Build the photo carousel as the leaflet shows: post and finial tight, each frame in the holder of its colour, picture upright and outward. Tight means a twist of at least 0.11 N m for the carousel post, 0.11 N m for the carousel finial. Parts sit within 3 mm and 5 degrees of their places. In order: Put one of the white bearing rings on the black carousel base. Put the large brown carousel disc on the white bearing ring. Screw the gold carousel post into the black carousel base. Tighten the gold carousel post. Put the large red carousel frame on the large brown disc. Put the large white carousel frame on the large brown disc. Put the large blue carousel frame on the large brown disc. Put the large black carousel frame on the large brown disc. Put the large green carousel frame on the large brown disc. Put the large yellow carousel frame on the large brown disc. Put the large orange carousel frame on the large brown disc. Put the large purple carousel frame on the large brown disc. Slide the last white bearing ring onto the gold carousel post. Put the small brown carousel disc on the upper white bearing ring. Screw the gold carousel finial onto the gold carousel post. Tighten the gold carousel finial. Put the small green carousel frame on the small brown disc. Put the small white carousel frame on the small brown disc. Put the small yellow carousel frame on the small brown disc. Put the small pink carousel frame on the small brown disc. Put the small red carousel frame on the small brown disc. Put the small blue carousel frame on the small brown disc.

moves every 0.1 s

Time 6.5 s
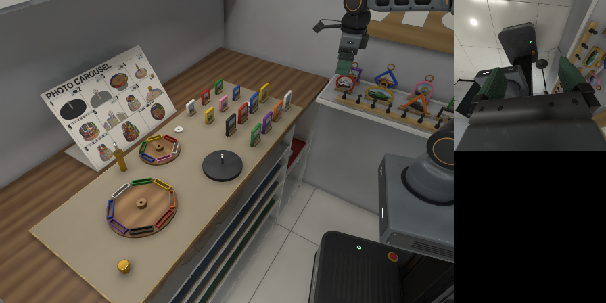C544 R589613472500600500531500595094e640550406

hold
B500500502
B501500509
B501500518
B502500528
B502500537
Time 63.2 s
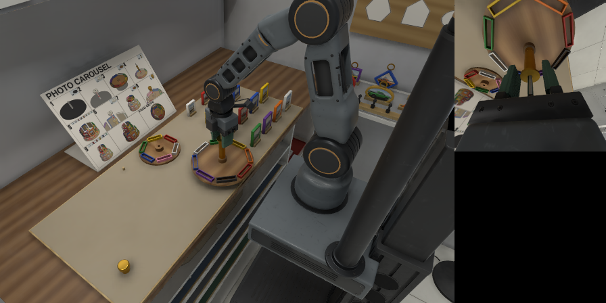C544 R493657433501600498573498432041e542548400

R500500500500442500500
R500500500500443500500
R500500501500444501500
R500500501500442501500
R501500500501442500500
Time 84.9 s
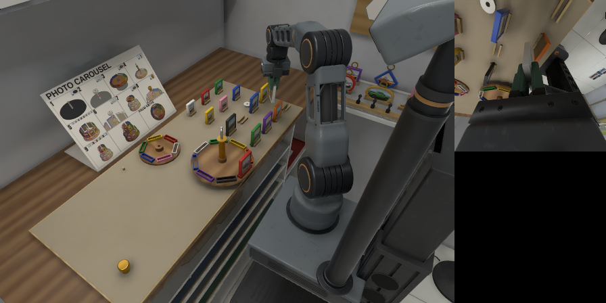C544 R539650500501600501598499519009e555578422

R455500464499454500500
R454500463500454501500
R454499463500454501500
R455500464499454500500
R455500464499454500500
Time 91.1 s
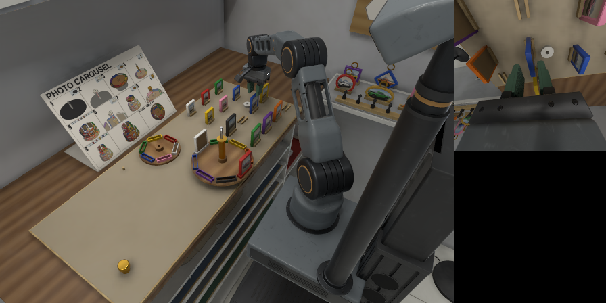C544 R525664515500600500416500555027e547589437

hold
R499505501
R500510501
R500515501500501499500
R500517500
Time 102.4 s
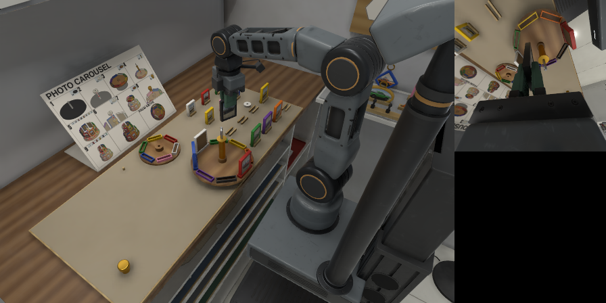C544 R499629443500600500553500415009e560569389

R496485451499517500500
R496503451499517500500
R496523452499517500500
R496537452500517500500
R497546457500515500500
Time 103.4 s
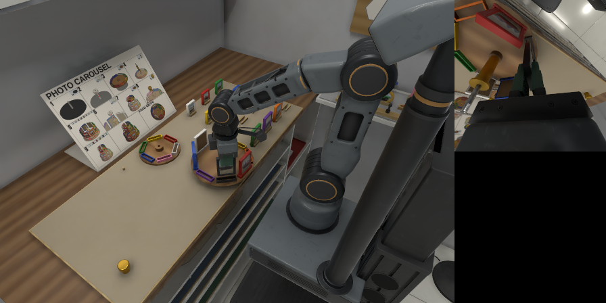C544 R497660410501600500516500401009e566569385

R500511500
hold
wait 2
R500500500
R499501499
R499503498
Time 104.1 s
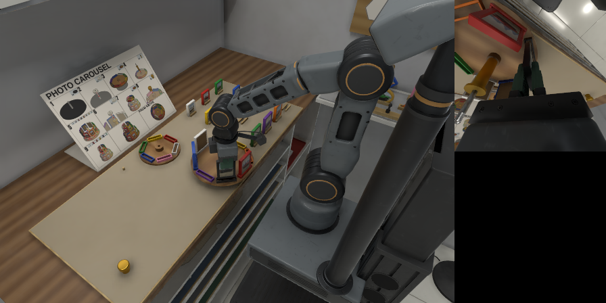C544 R496662410500600500517500401009e565569386

R499505499
R500506500
R500506500
R500506500
R500505500
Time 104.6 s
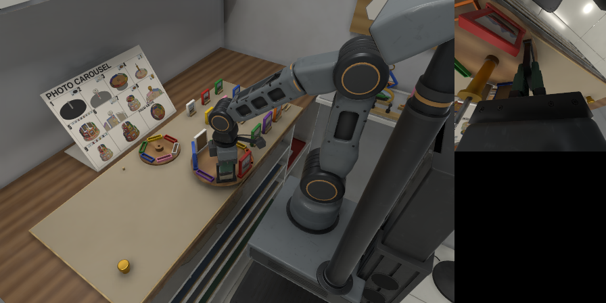C544 R496665410501600500517500401009e563569387

R500504500
hold
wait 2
R500500500500500500518
hold
hold
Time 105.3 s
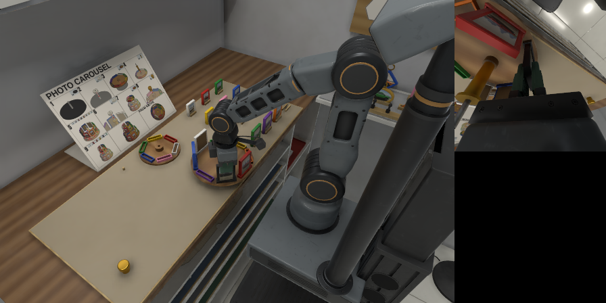C544 R496666410500600500517500401013e562569387

hold
hold
hold
R500496500
R500490500
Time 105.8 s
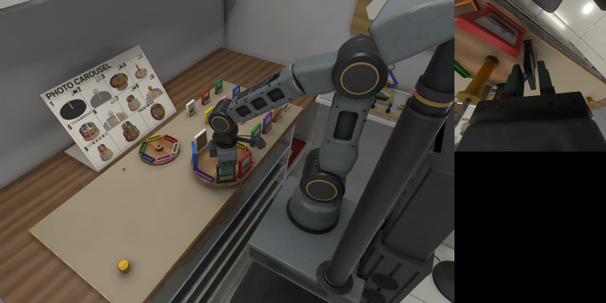C544 R496665410501600500517500401027e563569387

R501480501
R502471504500499500500
R505463512500495500500
R511460523500490500500
R517465533500486500500
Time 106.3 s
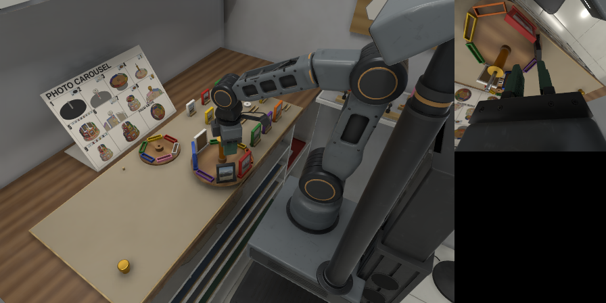C544 R500648417500600500526500403027e571570383

R520473539500483500500
R522486542500481500500
R523500545500480500500
R525513547501479499500
R526521549501478499500
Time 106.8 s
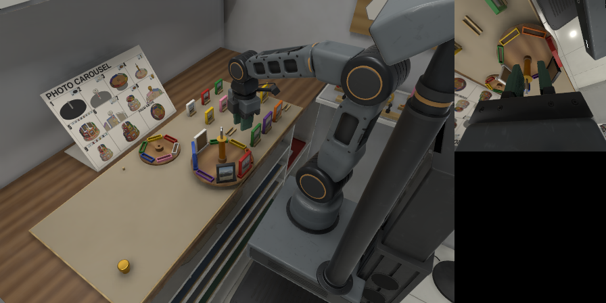C544 R511645439500600500557500418027e568570381

R527526550501477499500
R527527550501477500500
R524528545501480500500
R520529538501483500500
R514527526501489499500
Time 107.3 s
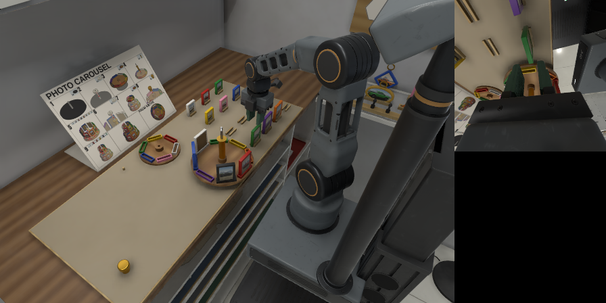C544 R522659461499600499582500443027e558570394

R508522513501494499500
R503515505
hold
R500502500
hold
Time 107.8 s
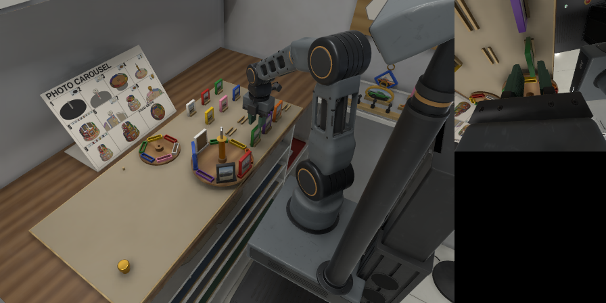C544 R524664464500600500584500446027e556570399

hold
R500505500
R499510499
R499516498
R500518499
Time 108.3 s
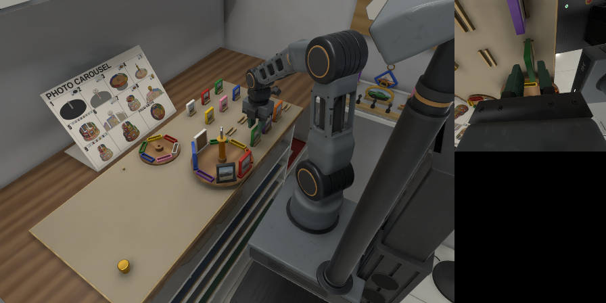C544 R523669463500600500584500446027e555571401

R500516500
R500511500500500500473
R500506499
hold
hold
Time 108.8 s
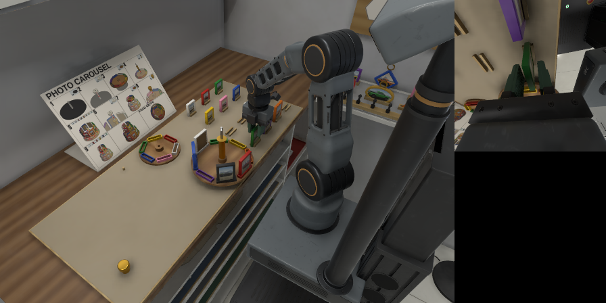C544 R523673463500600500584500446024e553571404

hold
hold
hold
hold
R500498501
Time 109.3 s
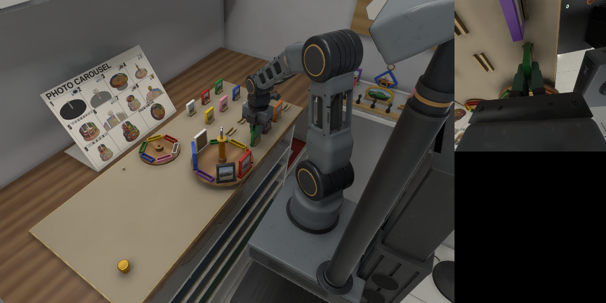C544 R523673463500600500584500446009e553571404

R500493501
R499486500500499500500
R497477499500496500500
R495472499500490500500
R489475498500479500500
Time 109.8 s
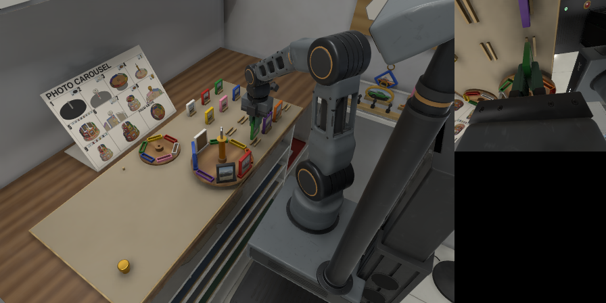C544 R522663463500600500589500454009e555570399

R483482497500469500500
R479488496500460500500
R477493495500456500500
R476496495500454500500
R475497495500453500500
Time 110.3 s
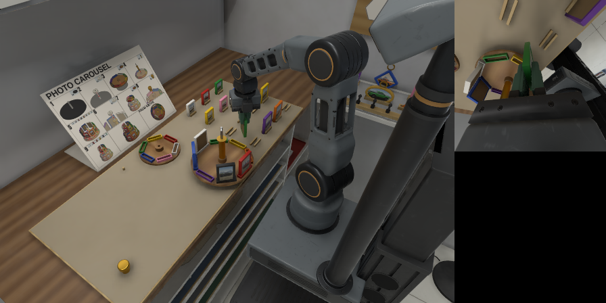C544 R511658460501600501596499528009e554570398

R476496495500453501500
R476496495499453500500
R476496495500453500500
R475496495500454500500
R476496495500454501500
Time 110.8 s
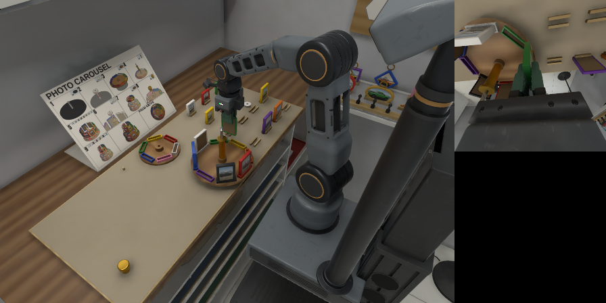C544 R498656458500600500543500590009e550571400

R477498496500455500500
R480503496500460500500
R483509496500466500500
R488514498500478501500
R494515499500488501500
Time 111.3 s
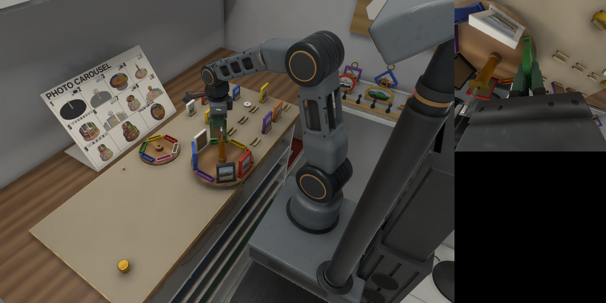C544 R489660456500600500486500599009e544573403

R498510499500495500500
hold
R500500500
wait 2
R501500500
R502501500500501500500
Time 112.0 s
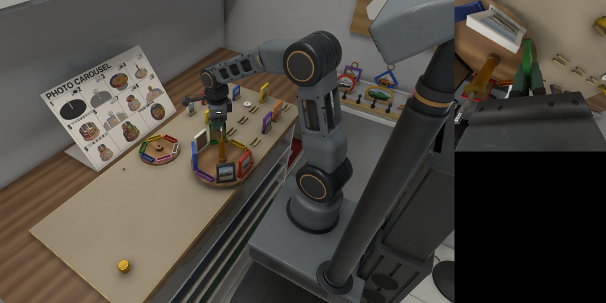C544 R489661456500600500483500599009e543573404

R502503500
R501505500
R501506500
R501506500
R500506500
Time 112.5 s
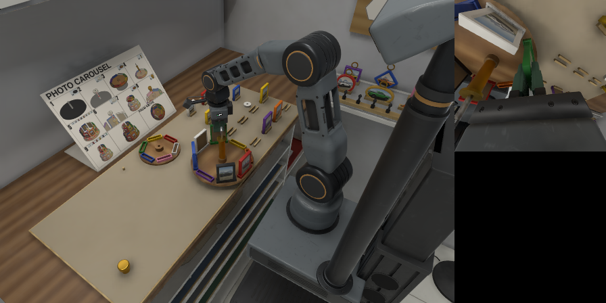C544 R490664456500600500484500599009e543574405

R500505500
R500503500
hold
hold
R500500500500500500518
hold
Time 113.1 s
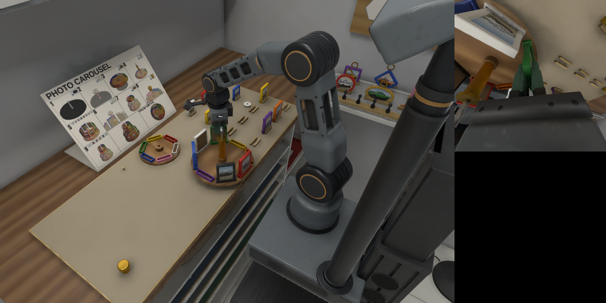C544 R490665456500600500484500599009e542574405

hold
hold
hold
hold
R500498500
R500492500
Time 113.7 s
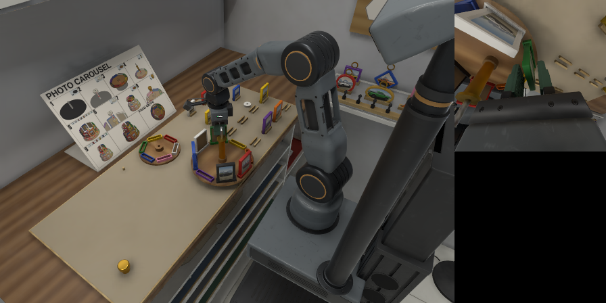C544 R490665456500600500484500599027e543574405

R500484501
R502475504500503500500
R506472510500508500500
R513479521500518500500
R520491532500527500500
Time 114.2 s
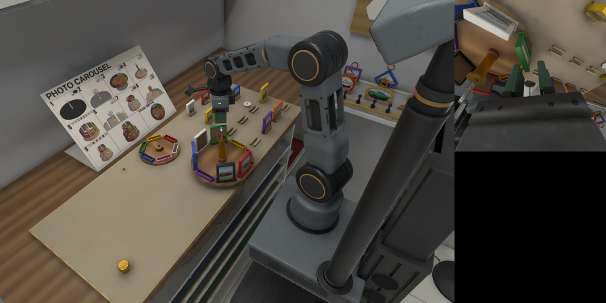C544 R492654460500600500497500600027e546573403

R527499544500537500500
R532502553500544500500
R535504556500548500500
R536505557500549500500
R536505558500550500500
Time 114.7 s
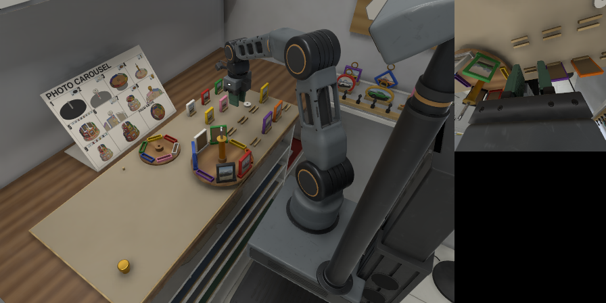C544 R508655486500600500568501574027e546577416

R535505558500549500500
R535505557500548499500
R536505557501549499500
R536506558501549500500
R534506556500548500500
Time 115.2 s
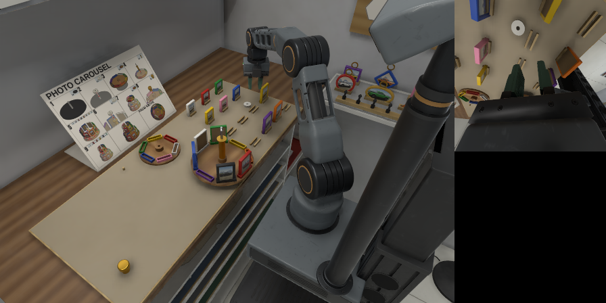C544 R526657516500600500600500494027e548589437

R529508548500541500500
R524512539501533499500
R515516525501521499500
R507517512501511500500
R501512504
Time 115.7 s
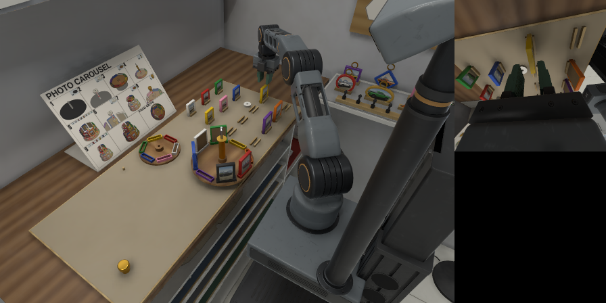C544 R537663533500600500584500446027e551603451

hold
hold
R500500500
R500501500
R502509500
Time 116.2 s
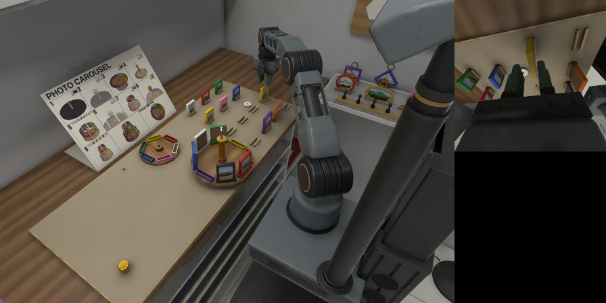C544 R537665534500600501584501446027e550604451

R503517499
R502520499
R500518499499500500473
R500511500
hold
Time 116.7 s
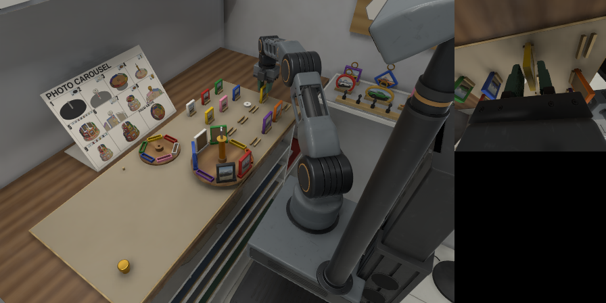C544 R537673534500600499584500446027e551605452

hold
hold
hold
hold
hold
R500499500
